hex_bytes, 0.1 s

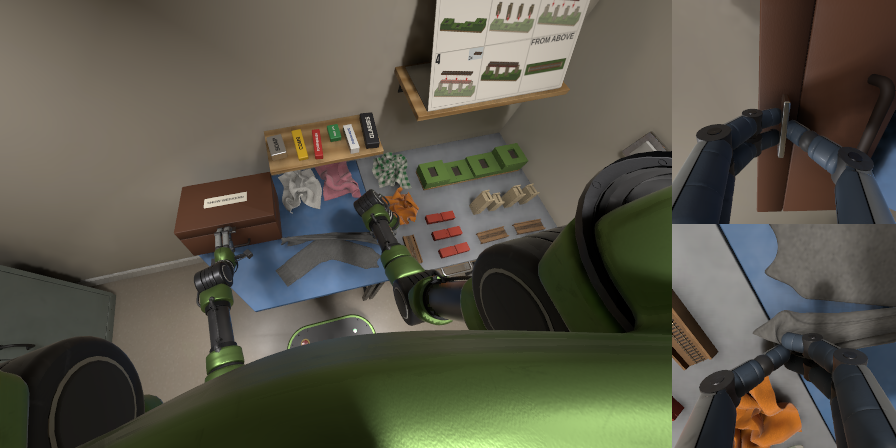R 173 977 396, 0 100 0, -99 0 12, 0, tips 0 -3 141, 12 6 145, -12 6 144. L -364 857 353, -22 29 93, 7 96 -29, 0, tips 0 8 143, 12 -9 145, -12 -9 145. Base. Camera 1027, 0 91 41, 100 0 0

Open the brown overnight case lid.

81F7FC7FE800800800FFF8008008008008008008008008007FB7E980A7EF809808FFF800800800800800800800800800800800800
